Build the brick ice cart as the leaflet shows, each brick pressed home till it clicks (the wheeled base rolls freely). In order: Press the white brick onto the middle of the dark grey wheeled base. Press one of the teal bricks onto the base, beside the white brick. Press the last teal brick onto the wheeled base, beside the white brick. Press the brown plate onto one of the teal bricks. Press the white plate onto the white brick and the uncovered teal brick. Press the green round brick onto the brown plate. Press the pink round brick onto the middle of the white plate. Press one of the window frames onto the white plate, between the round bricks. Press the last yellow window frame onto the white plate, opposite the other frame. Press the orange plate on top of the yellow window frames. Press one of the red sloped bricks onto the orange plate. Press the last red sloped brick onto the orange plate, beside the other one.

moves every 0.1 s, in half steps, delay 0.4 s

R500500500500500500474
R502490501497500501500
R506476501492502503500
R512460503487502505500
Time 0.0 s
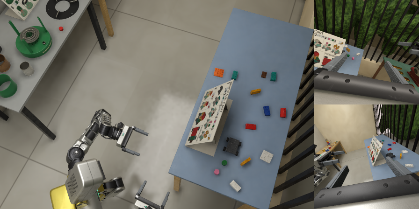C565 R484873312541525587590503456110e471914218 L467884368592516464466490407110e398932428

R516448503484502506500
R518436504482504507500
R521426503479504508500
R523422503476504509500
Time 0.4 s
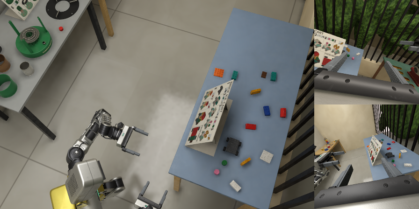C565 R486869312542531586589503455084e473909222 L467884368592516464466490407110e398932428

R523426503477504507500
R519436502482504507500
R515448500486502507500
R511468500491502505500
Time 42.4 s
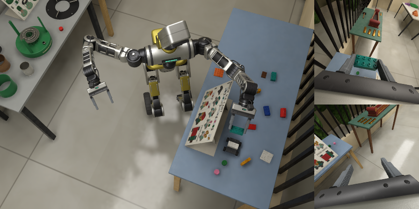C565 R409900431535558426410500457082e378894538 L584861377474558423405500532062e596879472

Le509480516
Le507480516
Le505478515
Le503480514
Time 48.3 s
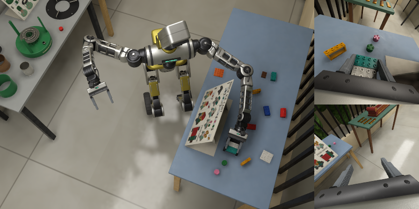C565 R409900431535558426410500457082e378894538 L595962381468558425408500539062e619917493

L500536506505500498500
L501548509510502497500
L500552511512502496500
L500550511
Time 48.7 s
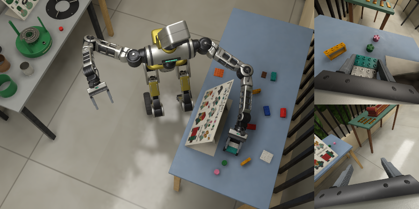C565 R408900431535557426410500457082e378894538 L595962381468557425408500539062e618917493

L498552510
L499550508
L500536506508502497500
L499522502505500498500
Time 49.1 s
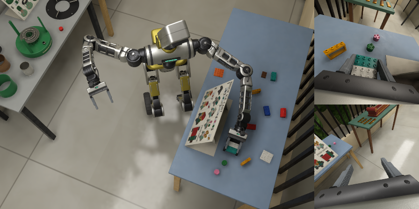C565 R408900432535557426410500457082e378894538 L595963381468558425408500539062e618917492

L500512500504500500500
L500504500502500501500
L500502500
hold
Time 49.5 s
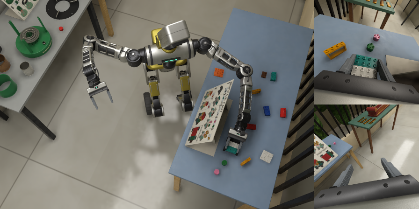C565 R408900432535557426410500457082e378894538 L595963381468558425408500539062e618917493

hold
hold
L500502500500500500522
hold
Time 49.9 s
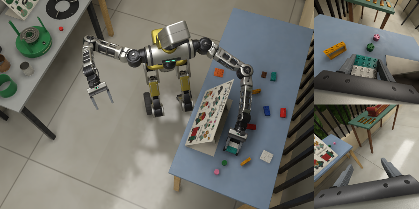C565 R409900431535558426410500457082e378894538 L595963381468558425408500539062e619917493

hold
hold
hold
hold
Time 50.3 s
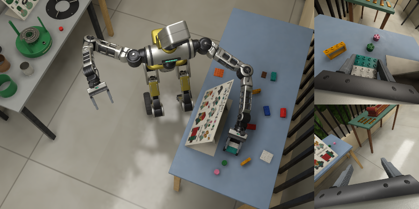C565 R409900431535558426410500457082e378894538 L595963381468558425408500539062e619917493

hold
L501482503
L503460508
L511438511
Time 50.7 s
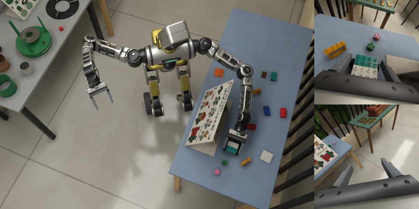C565 R409900431535558426410500457082e378894538 L595963381468558425408500539084e618917493

L517428511
L528414507
L538404502
L548400498
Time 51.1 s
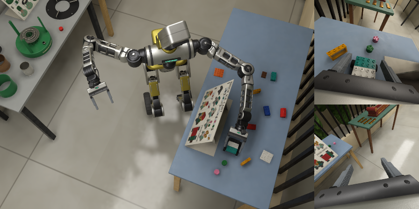C565 R409900431535558426410500457082e378894538 L596956382468558425408500539084e621914495

L553404495500498500500
L565414498502492501500e500462496
L577428500503486499500e501466498
L587458515503476499500e509476516
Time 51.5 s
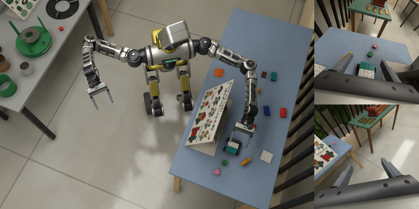C565 R409900431535558426410500457082e378894538 L604936383468558425408500539084e622907496

L588492533503468499500e521488540
L581512557501464498500
L565522579501462498500
L551526593502464501500
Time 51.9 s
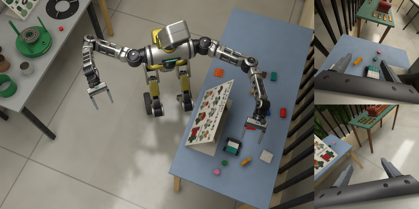C565 R409900431535558426410500457082e378894539 L619921384476559423405500530084e623900497

L545528599502466501500
L542528600504466501500
L541528602504464501500
L541528602502464501500
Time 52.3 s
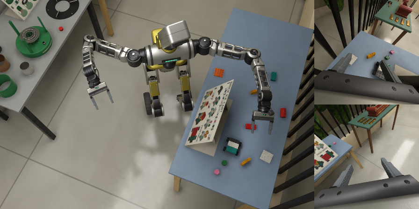C565 R409900431535558426410500457082e378894539 L634925400498560420400500503084e630900515

L543528603502466501500
L544528601504466501500
L543528603504466501500
L541528602502466501500e482500579
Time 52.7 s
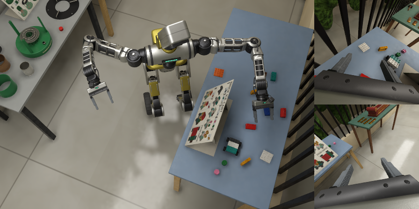C565 R409900431535558426410500457082e378894538 L643931421518561423403500478084e632901536

L541528604502466501500e479504576
L541528604503466503500e476502572
L543526605503466503500e474500567
L543528605502466501500e471500564
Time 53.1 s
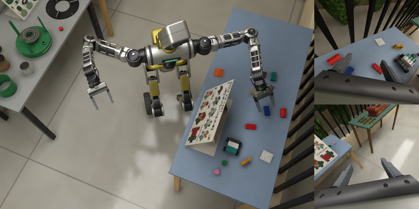C565 R409900431535558426410500457082e378894538 L652937443536562431411500454084e629900553

L541528604502466501500e468500560
L541528604501466503500e467500556
L540528606503464503500e467500551
L540528606504464501500e466502547
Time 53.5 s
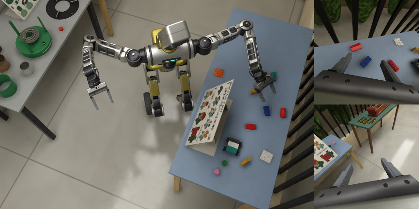C565 R409900431535558426410500457082e378894538 L661943466551564443425500433084e622901568

L540528606502466501500e465502544
L538530605501466503500e467504541
Re499502502 L537532603501466503500e468508532
L530536583501470503500
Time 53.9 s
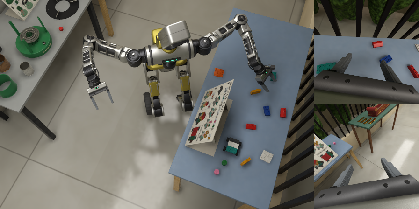C565 R409900431535558426410500457082e378894539 L669949488563566458445500417084e615901579

L520538557502478501500
L512538530502484501500
L504534512500490500500
L500522500
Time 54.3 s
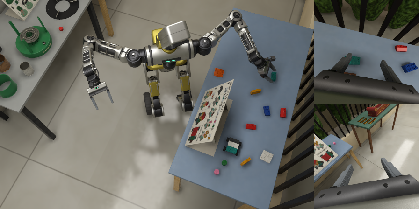C565 R409900431535558426410500457082e378894538 L677955509570567474466499406084e608902586

L500508500500498500500
hold
hold
L510510502
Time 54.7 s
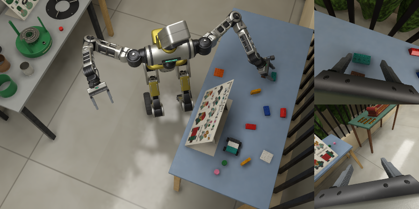C565 R409900431535558426410500457082e378894538 L678962513572567480474500403084e609905586

L521520506
L525526508502498501500
L522526509
L517524505
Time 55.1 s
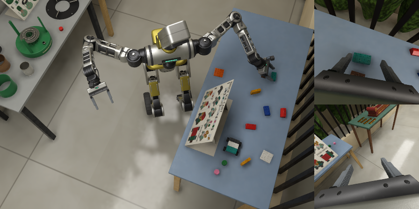C565 R409900431535558426410500457082e378894538 L679963513572567481474500403084e609905586

L511522504
L504518501
L502512501
L500506500
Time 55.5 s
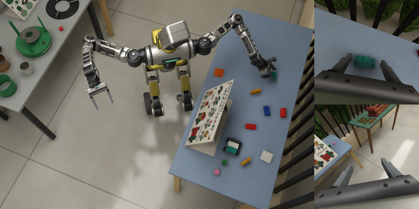C565 R409900431535558426410500457082e378894538 L684968515572567482475500403084e611906583

hold
hold
L500500500500500500460
L500500500500500500460
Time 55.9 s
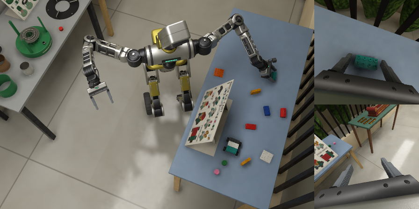C565 R409900431535558426410500457082e378894538 L684971515572567482475500403084e612907583

L500500500500500500460
L500500500500500500490
L500496500500500500490
L500480500500500500490
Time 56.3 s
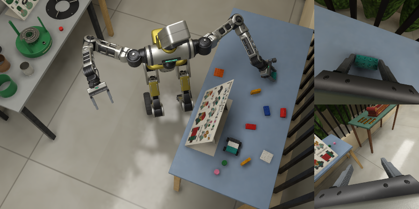C565 R409900431535558426410500457082e378894538 L684971515572567482475500403062e612907583

L499460497
L493440491500504500500
L487428480500510500500
L474422457500518500500e495480507
L462424438500526500500
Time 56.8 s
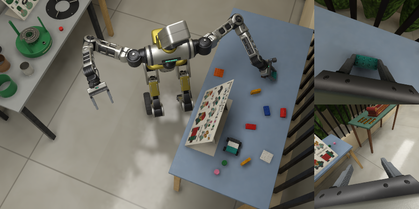C565 R409900431535558426410500457082e378894538 L684970515572567482475500403062e611906583

L453428428500530500500
L449434422500532500500
L447442417500534500500
L444448413498536499500
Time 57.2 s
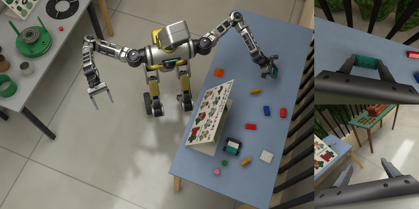C565 R409900431535558426410500457082e378894538 L680953508570567475466500406062e610901585

L441460415498538499500
L441472415500538500500e525502469
Re502496501 L442484413499538502500e531506465
L440492412499538502500e531508460
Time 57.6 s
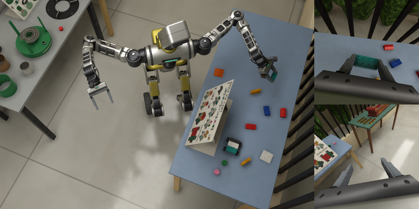C565 R409900431535558426410500457082e378894538 L669940492562567459445501417062e613897582

L439496414500538500500
L439500416500538500500
L440500416500538500500
L440500416498538499500
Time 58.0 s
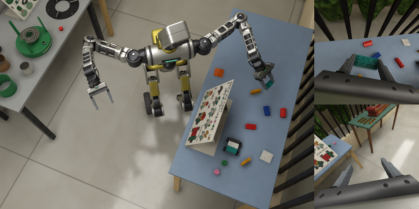C565 R409900431535558426410500457082e378894539 L657934473548567444424500435062e619898574

L439500416499536502500
L438502418499536502500
L438504418500538500500
L439506416498538499500
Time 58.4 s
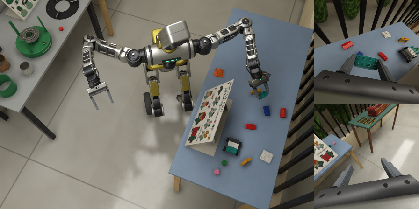C565 R409900431535558426410500457082e378894539 L644934455531567433409500459062e625898563

L439512416500538500500
L436520417500538500500
L436528417500536500500
L436534417500536500500
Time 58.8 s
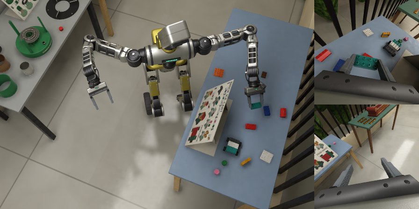C565 R409900431535558426410500457082e378894539 L630935437511567427401500485062e630900547

L437540419500536500500
L441544425498534499500
L456544442498526499500e488514433
L472542463500520500500
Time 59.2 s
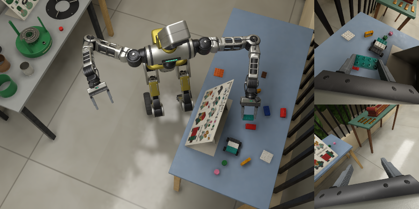C565 R409900431535558426410500457082e378894539 L617939419490568427401500513062e632903528

L486536482500512500500
L495534496500506500500
L500520500
hold
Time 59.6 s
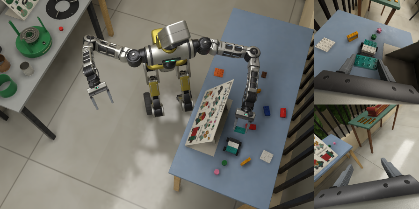C565 R409900431535558426410500457082e378894539 L606949405475567431406500534062e629906513

hold
hold
hold
hold
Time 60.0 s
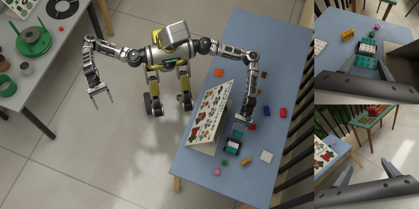C565 R409900431535558426410500457082e378894539 L605954404471567432408500539062e629908512

hold
L495500490
L491500479500502500500
L485502468
L483506466500502500500
L489516474
L496524488
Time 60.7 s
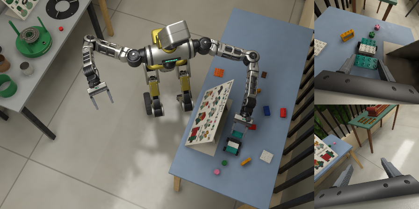C565 R409900431535558426410500457082e378894539 L604954401471567432408500539062e628908510

L500524496
L499520497
L499514497
L500512500
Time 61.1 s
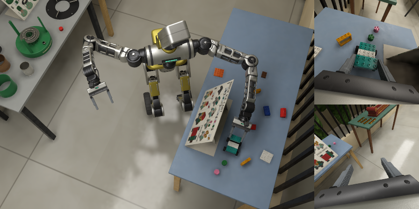C565 R409900431535558426410500457082e378894539 L602957396471568432408500540062e626910504

L500510500
L500508500
L500506500
L500506500
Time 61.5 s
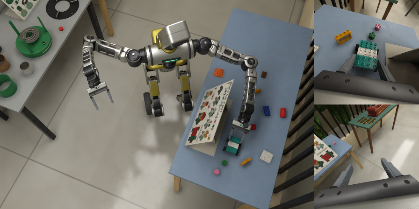C565 R409900431535558426410500457082e378894539 L601961396471567432408500540062e625912504

hold
L500506500
L500506500502500501500
hold
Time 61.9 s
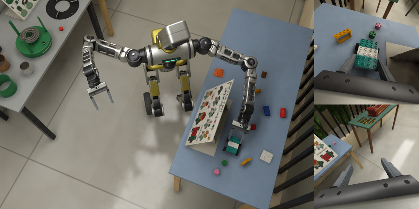C565 R409900431535558426410500457082e378894539 L601962396471567432408500540062e625912504

hold
L499514502
L500524504504500500500
L500536506507502498500
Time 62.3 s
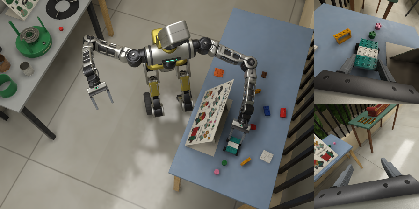C565 R409900431535558426410500457082e378894539 L601962396470567432408500540062e625912503

L500548511512502498500
L500554511
L500548511
hold
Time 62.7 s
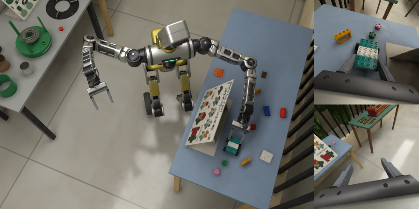C565 R408900432535557426410500457082e378894539 L601962395471566431408501540062e625913503

hold
L500534506509500499500
L499520502507500498500
L500510500504500500500
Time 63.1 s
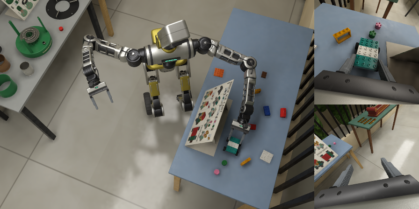C565 R408900432535557426410500457082e378894539 L601963396470567431408500540062e625913503

L501502498502500501500
L500500500
hold
hold
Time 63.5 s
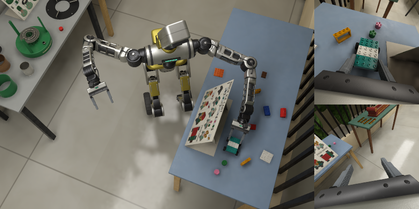C565 R408900431535557426410500457082e378894539 L601963396471567432408500540062e625913504

hold
hold
L500500500500500500516
hold
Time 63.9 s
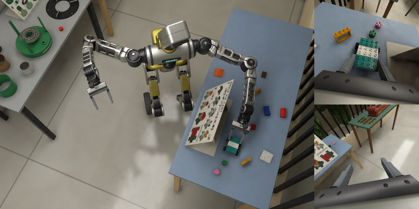C565 R409900431535558426410500457082e378894538 L601963396470567432408500540062e625913503

hold
hold
L500498500
L501480503
L505460510
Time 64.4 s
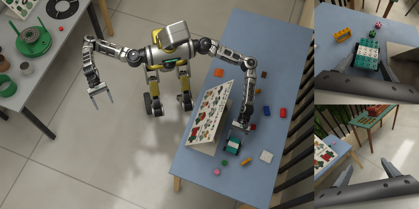C565 R409900431535558426410500457082e378894538 L601963396470567432408500540078e625913503

L514446525
L523444541
L533452564499500502500
L542464583
L550478593497500501500
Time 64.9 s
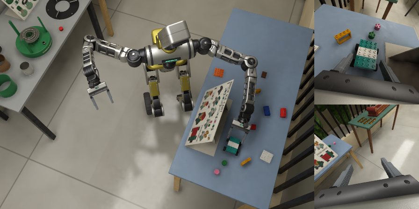C565 R409900431535558426410500457082e378894538 L602958397470567432408500540078e627910507

L550484593497500501500
L550488593497498501500
L549490594497498501500
L549492594
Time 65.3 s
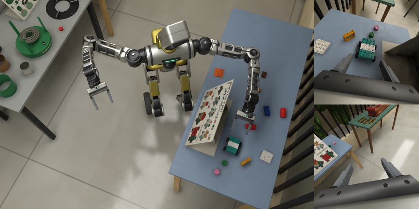C565 R409900431535558426410500457082e378894538 L610948412470567432408500540078e631906524

L549496594497500501500
L549500594e481480581
L549500594499500504500e477488575
L549498594497500503500e473496575
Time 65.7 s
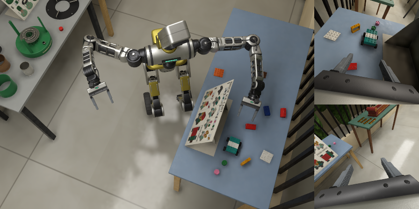C565 R409900431535558426410500457082e378894538 L620946432471565430408500538078e631900544

L551500595e472496566
L551500593497500501500
L551502593
L549500594497500501500
